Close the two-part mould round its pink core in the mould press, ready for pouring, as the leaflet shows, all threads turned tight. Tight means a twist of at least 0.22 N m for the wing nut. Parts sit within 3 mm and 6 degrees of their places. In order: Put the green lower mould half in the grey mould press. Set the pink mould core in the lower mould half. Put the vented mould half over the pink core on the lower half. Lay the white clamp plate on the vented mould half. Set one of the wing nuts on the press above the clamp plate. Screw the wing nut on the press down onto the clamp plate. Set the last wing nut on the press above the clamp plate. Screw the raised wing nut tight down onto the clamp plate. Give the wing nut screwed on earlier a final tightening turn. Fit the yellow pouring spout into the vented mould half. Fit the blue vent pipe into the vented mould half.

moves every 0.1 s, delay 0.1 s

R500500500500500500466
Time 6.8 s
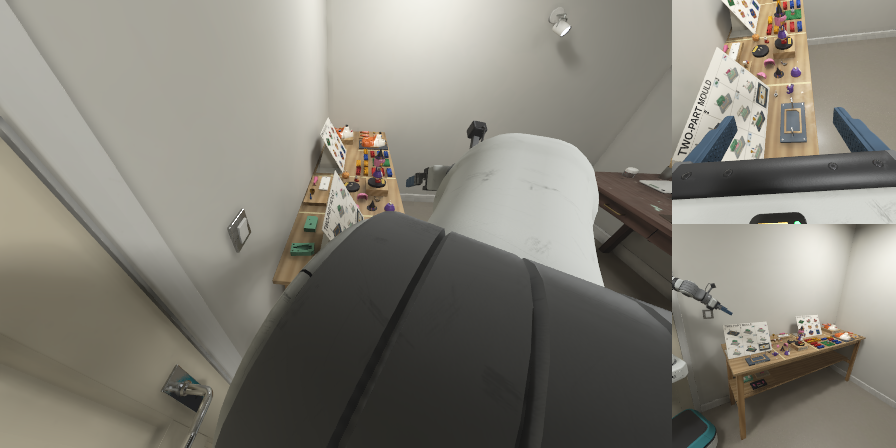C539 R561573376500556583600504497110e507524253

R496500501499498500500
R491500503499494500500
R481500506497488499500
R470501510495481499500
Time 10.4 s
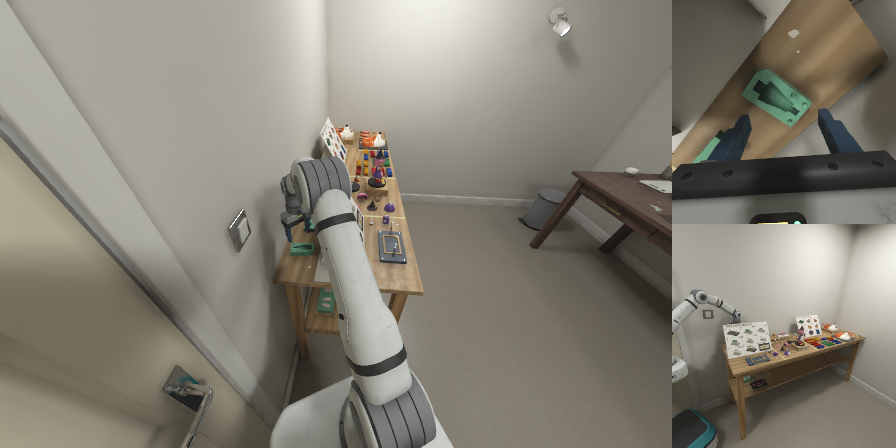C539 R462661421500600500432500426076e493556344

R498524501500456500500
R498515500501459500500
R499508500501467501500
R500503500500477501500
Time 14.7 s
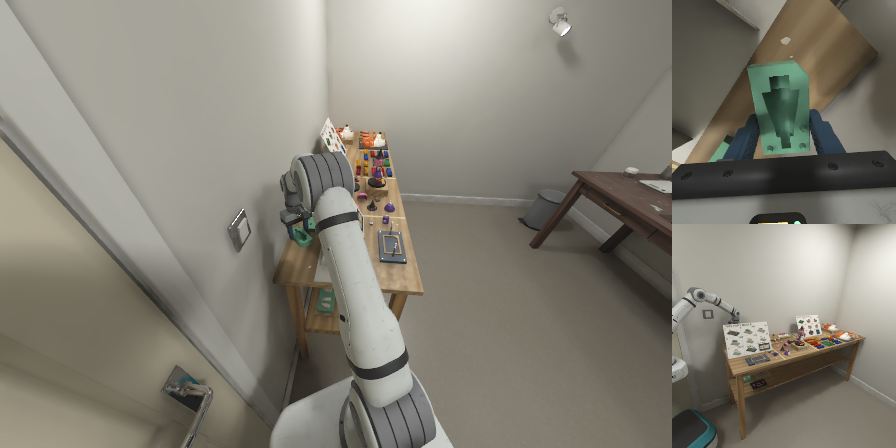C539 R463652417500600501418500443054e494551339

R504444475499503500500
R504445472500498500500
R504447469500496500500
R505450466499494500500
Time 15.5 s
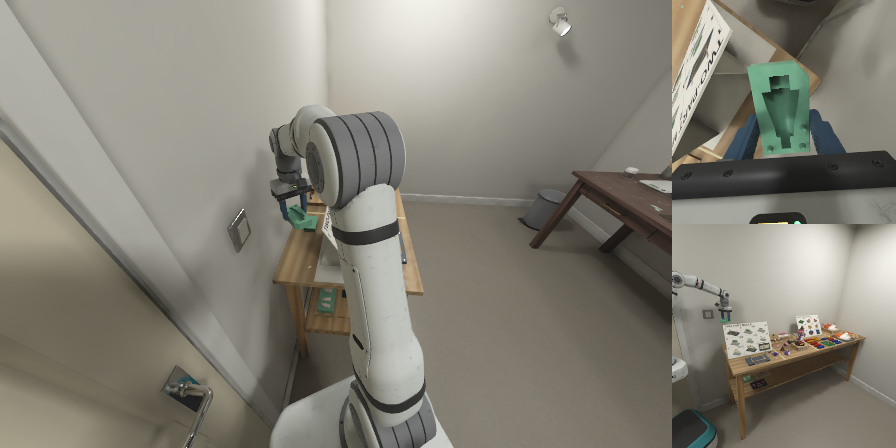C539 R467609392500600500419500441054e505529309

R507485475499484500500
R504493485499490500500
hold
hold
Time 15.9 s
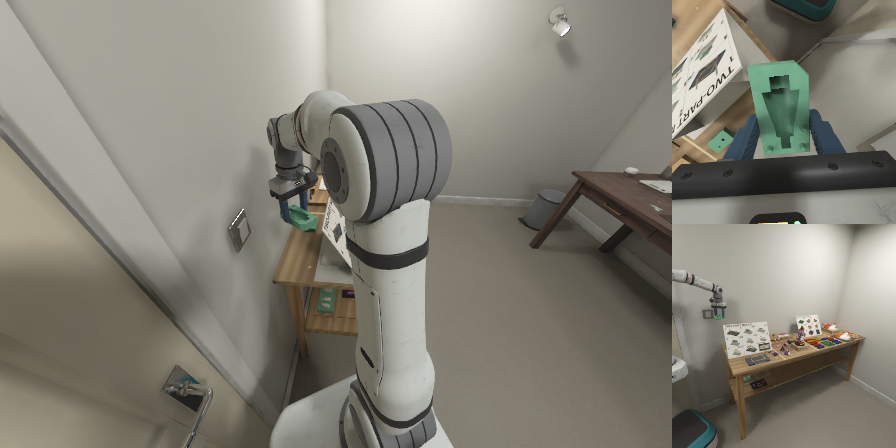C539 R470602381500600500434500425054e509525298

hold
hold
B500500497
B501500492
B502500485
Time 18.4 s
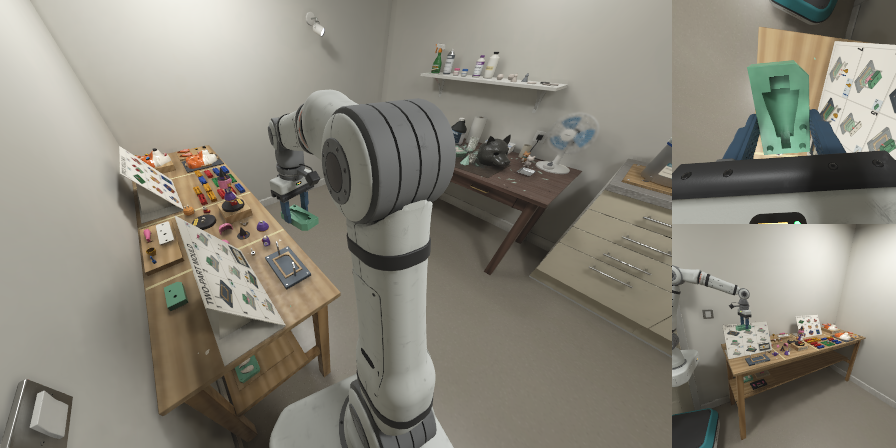C539 R471602381500600499435499424054e509525297

B513474399
B512477399
B516473404
B517470412
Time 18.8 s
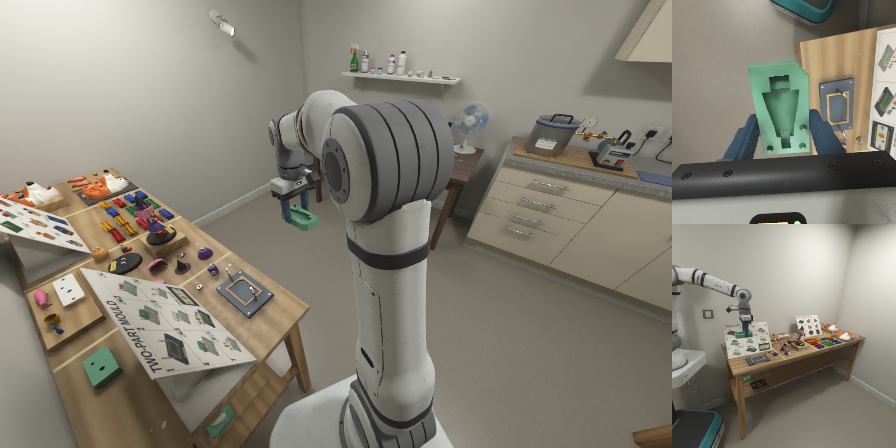C539 R471602381500600500435500424054e510525299

B512475414
B512471417
B513466426
R503502505 B510467419
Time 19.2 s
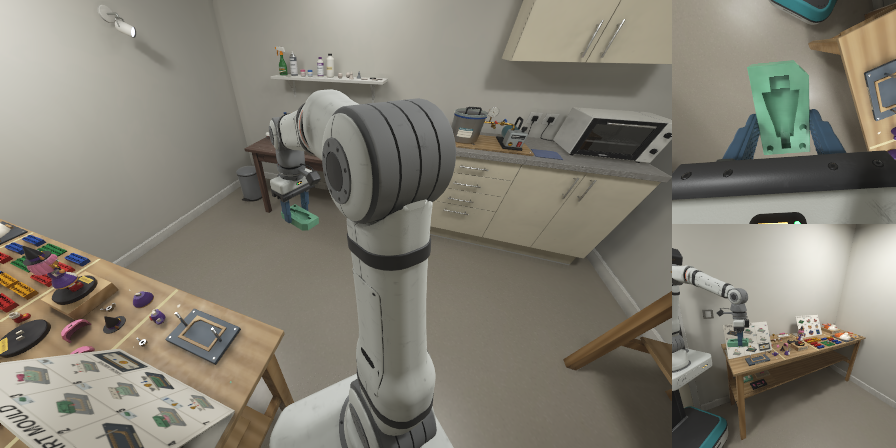C539 R471601381500600501435500424054e511524299

B509466416
B511461425
B508462423
B506462424
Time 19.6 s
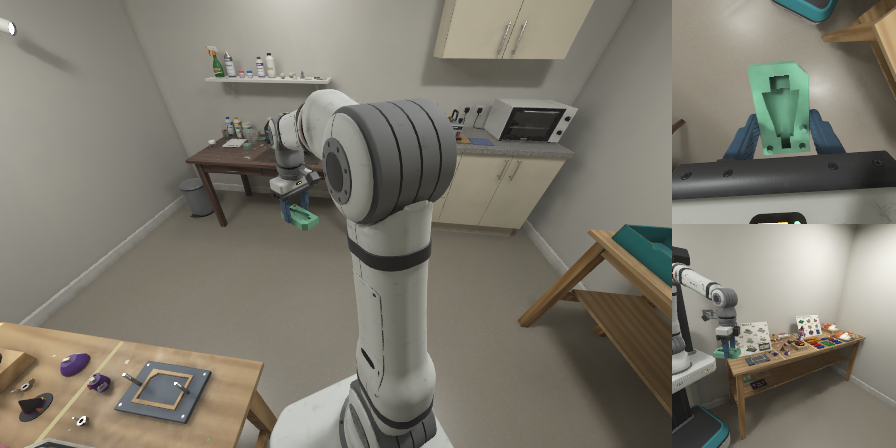C539 R471602381500600500435500424054e509525297

B508457435
B507456439
B503457440
B504453450
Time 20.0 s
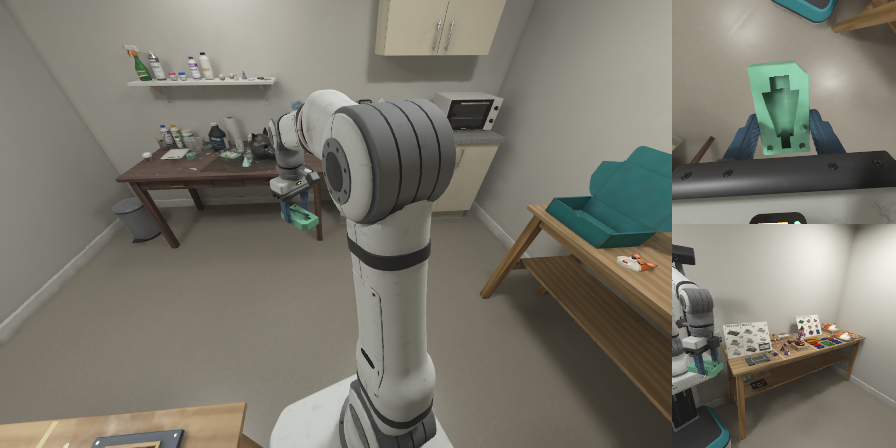C539 R471603380500600499435499424054e509525296

B503451456
R500501501 B502452458
B501450464
B501449471
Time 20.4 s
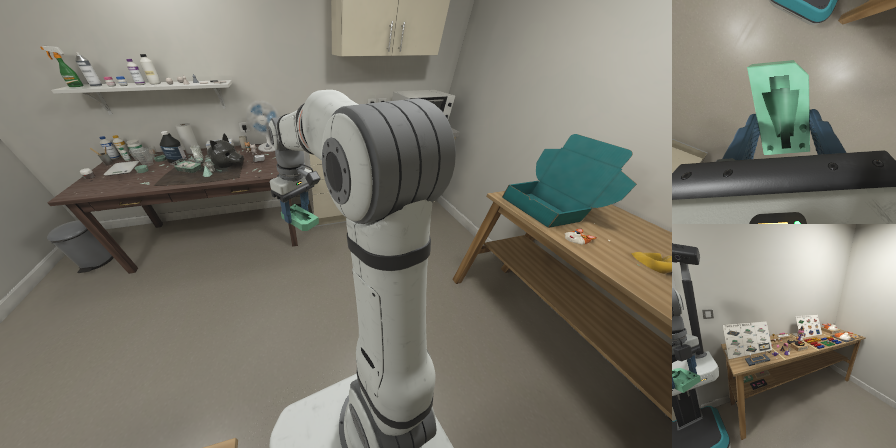C539 R471602381499600500435499424054e510525298

B499449474
B498448480
B497447486
R500499499 B497447488
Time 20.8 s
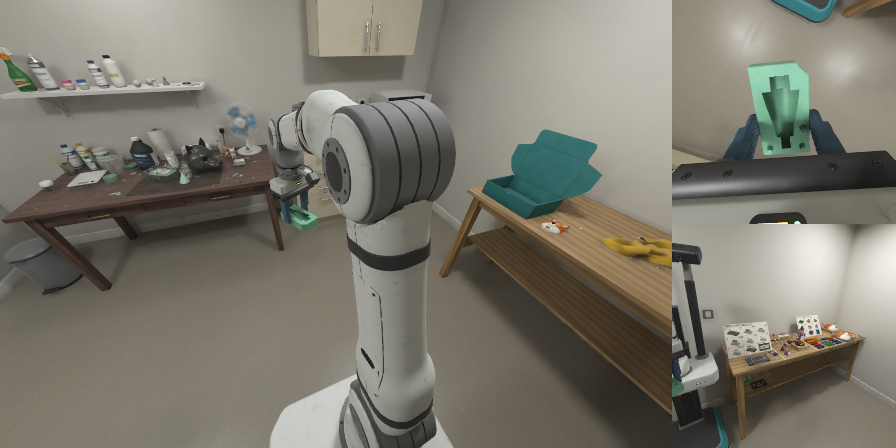C539 R471602381499600500435499424054e510525298

B496446490
hold
hold
hold
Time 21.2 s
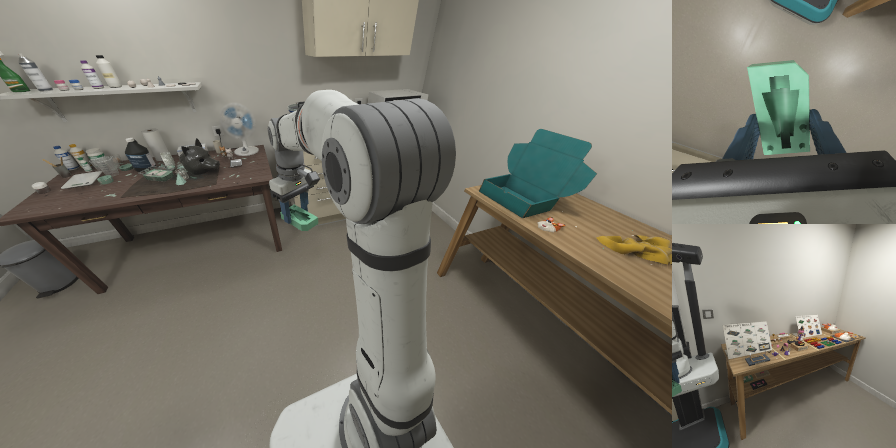C539 R471602381500600500435500424054e510525298

hold
hold
hold
hold
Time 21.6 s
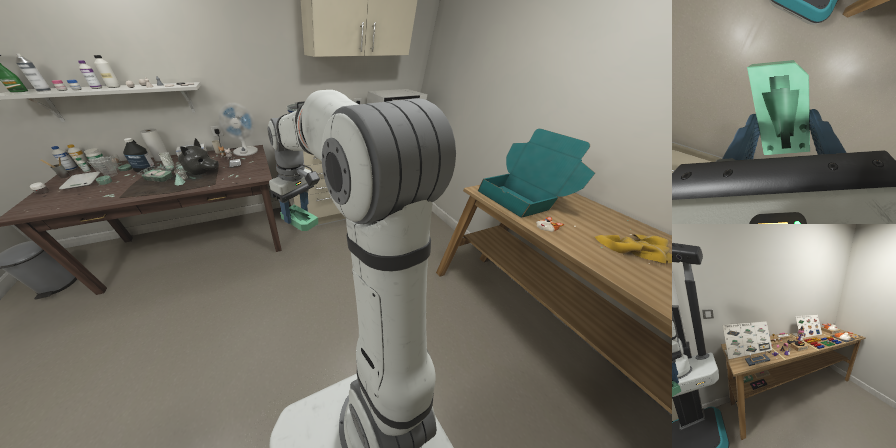C539 R471602381500600500435499424054e510525297

hold
B500500500
B501500501
B502500503
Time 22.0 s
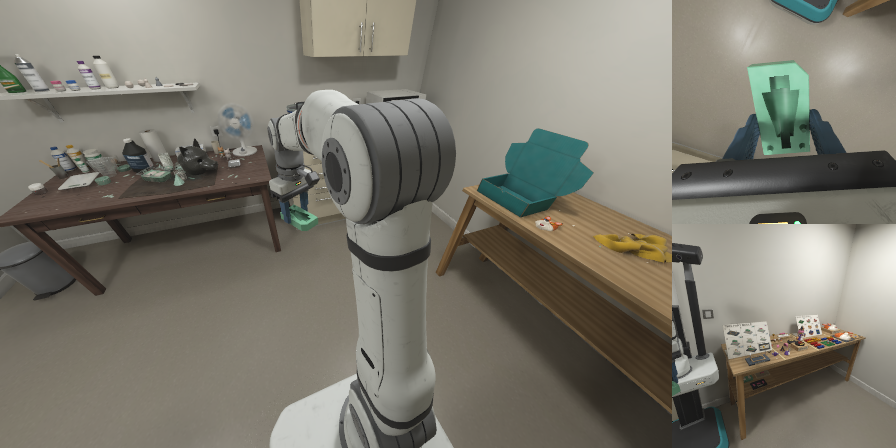C539 R471602381500600500435500424054e510525298

B504500504
B507500508
B510500513
B513500520
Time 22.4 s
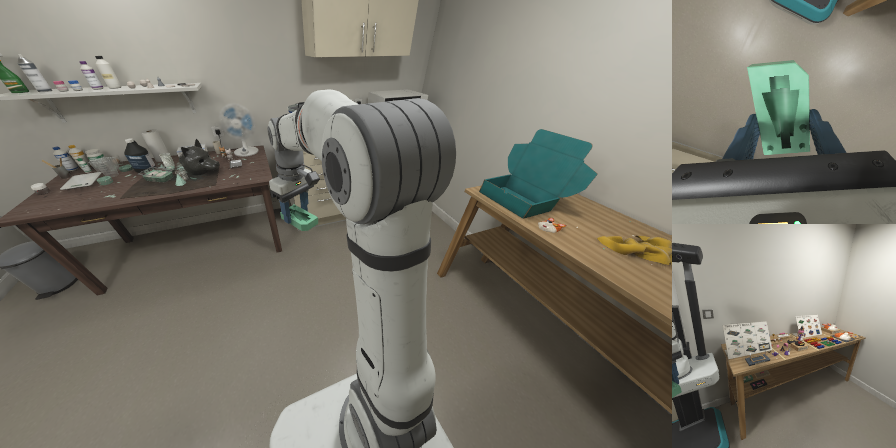C539 R471602381500600500435500424054e510525298

B516501527
B519501532
R499500500 B522502536
R499500500 B525502540
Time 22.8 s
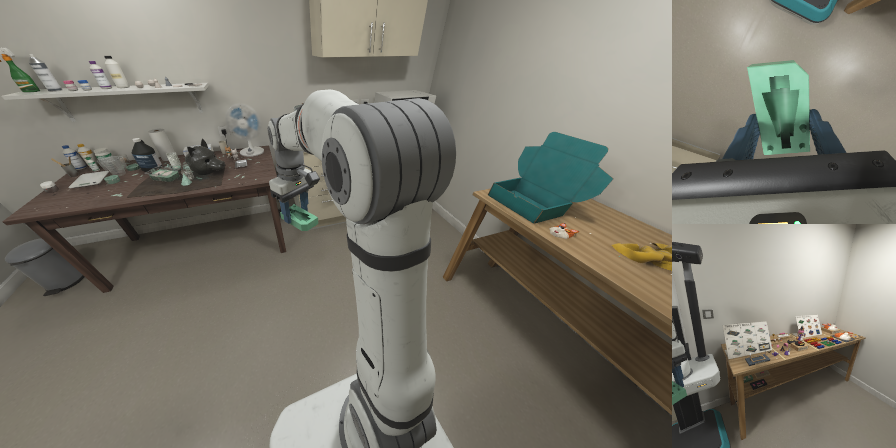C539 R471602381500600500435500424054e510525298

B527503544
B529504547
B532505548
B534505548
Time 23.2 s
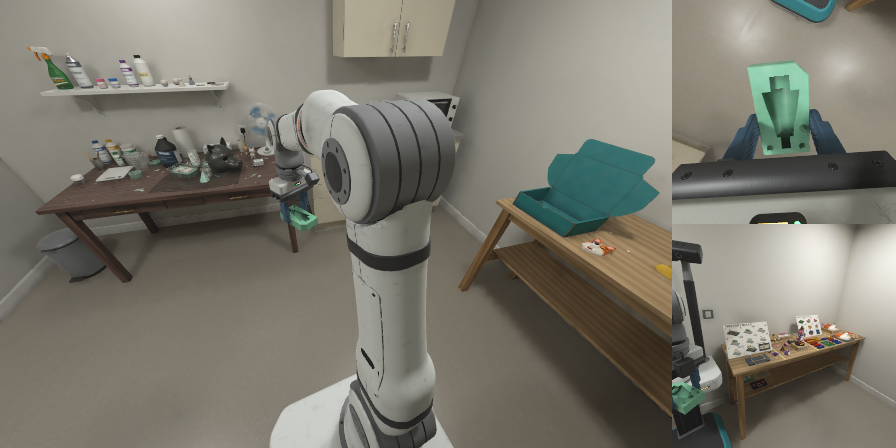C539 R471602381499600500435499424054e510525298

B536506547
B538507548
B540508546
B542508544
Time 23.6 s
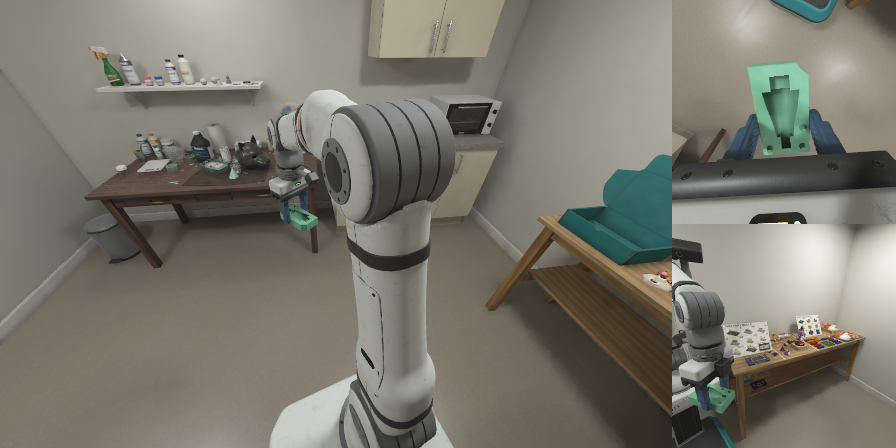C539 R471602381499600500435499424054e509525298

B543508543
B546509542
B548510542
B549510542
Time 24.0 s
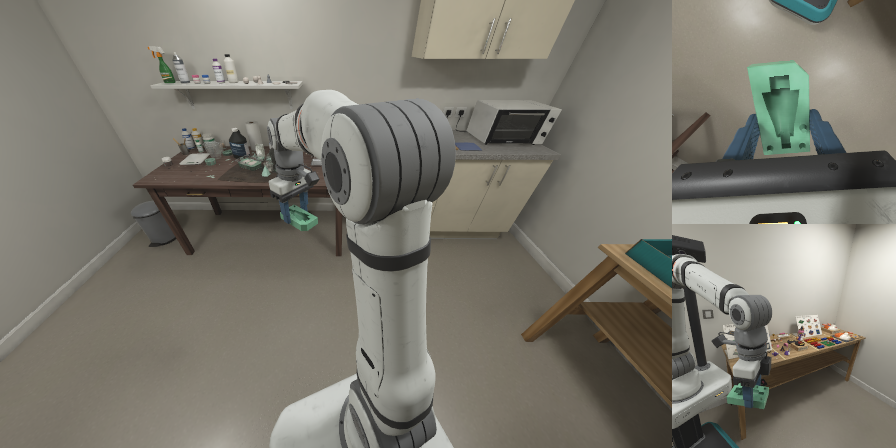C539 R471602381499600500435499424054e509525298

B550511544
B552512546
B554513550
B556513554
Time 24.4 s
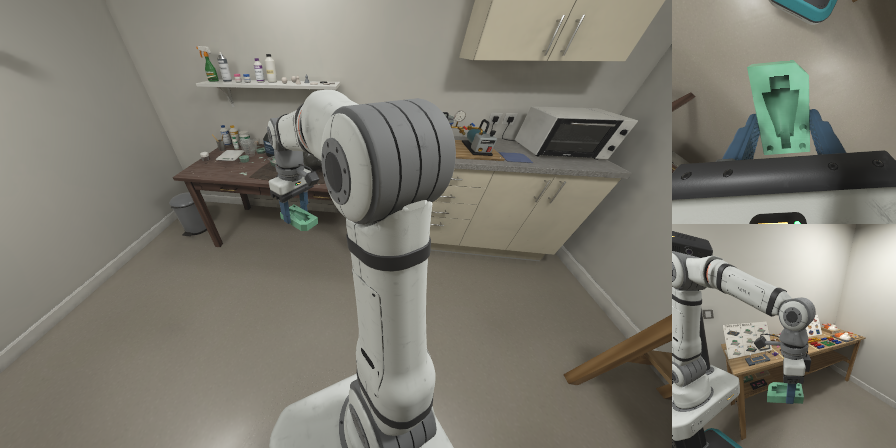C539 R471602381499600500435500424054e510525298

R500499499 B559514556
B560515556
B561516558
B562517559
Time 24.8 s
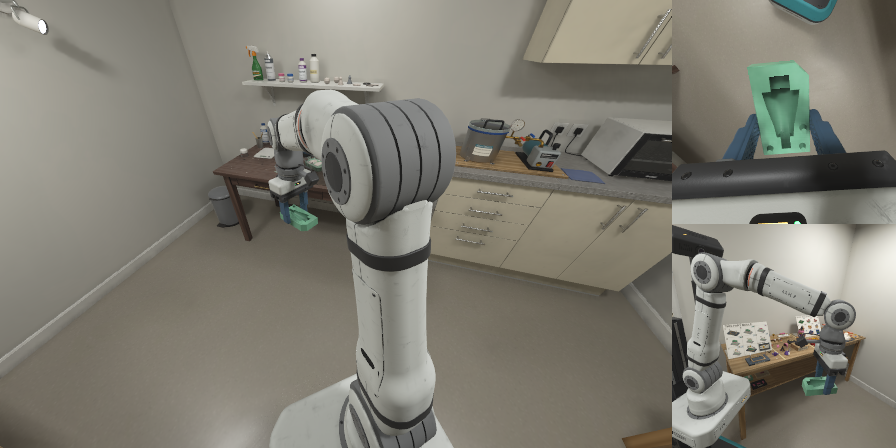C539 R471602380500600500435500424054e510525297

B563518559
B562518559
B562519560
R500499499 B563521559
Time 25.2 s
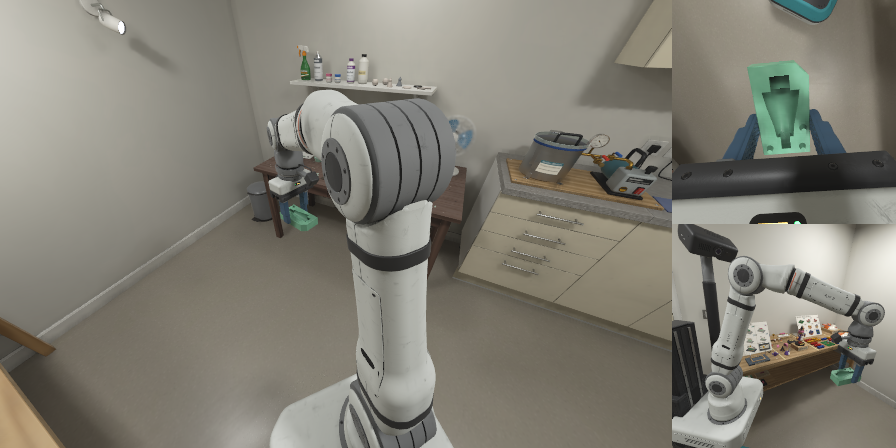C539 R471602380500600500435499424054e510525297

B563522557
B562522558
B562523556
B561524556
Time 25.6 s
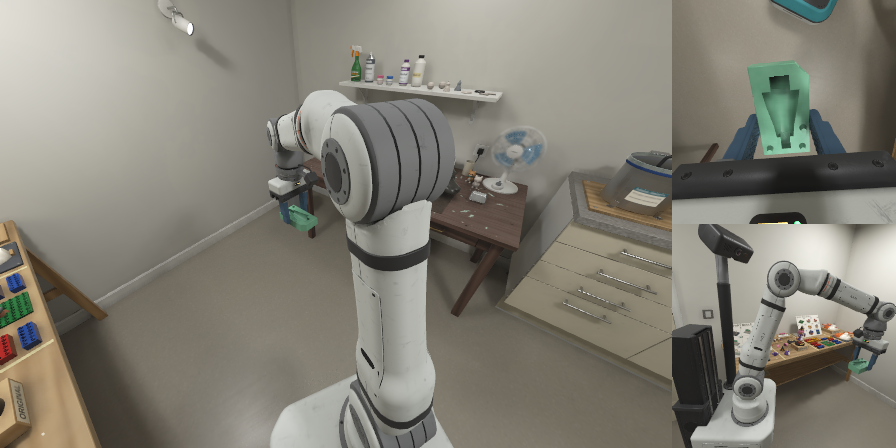C539 R470602380500600500435500424054e509525298

B560525557
B559526556
B558528556
B557529556
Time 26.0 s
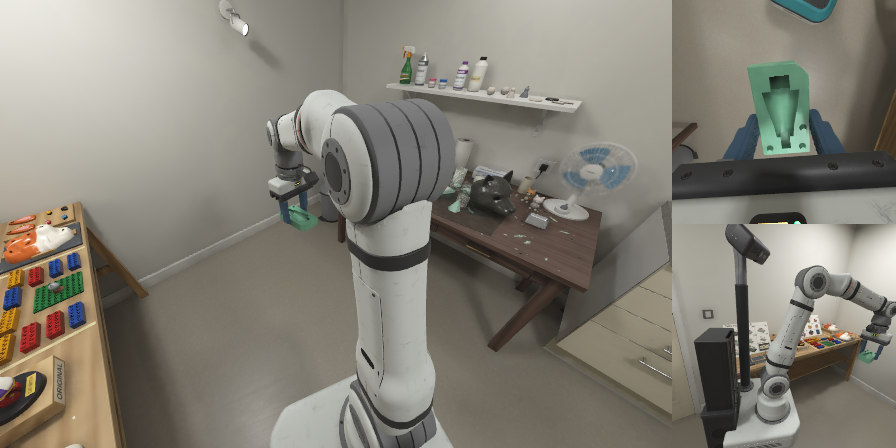C539 R470602380499600500435499424054e509525298

B557530555
B556532554
B553532553
B552534552
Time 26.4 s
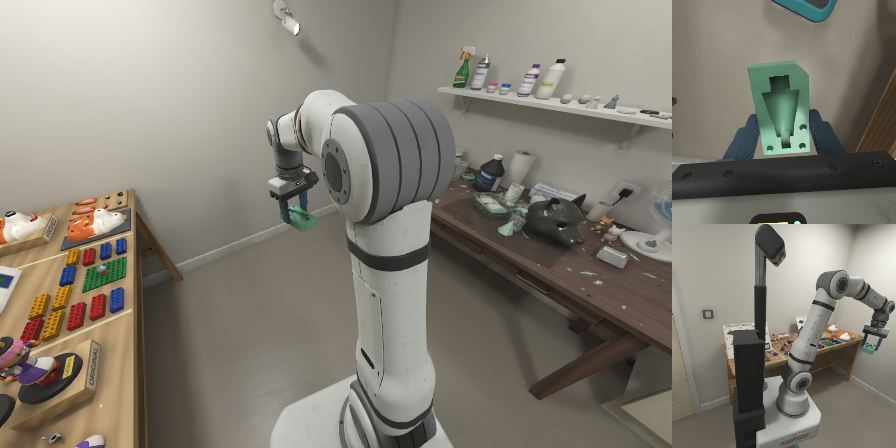C539 R471602380500600500435499424054e510525297

B551535548
B549536547
B547536546
B545538544
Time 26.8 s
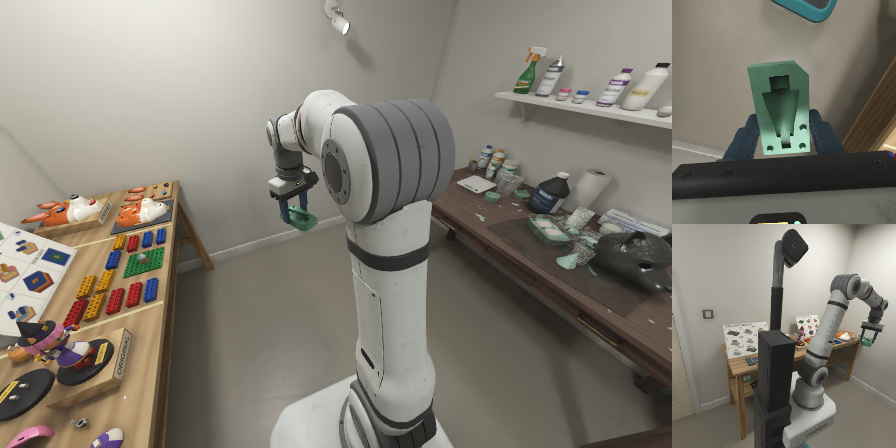C539 R470602380500600500435499424054e510525297

B542539542
B541540540
B539541537
B537541535
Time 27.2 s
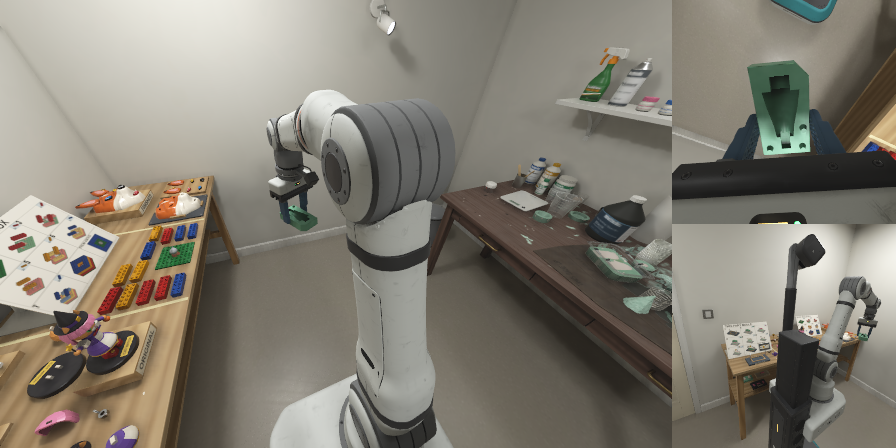C539 R470602380500600500435499424054e509525298

B535542533
B535543529
B534544527
B533544524
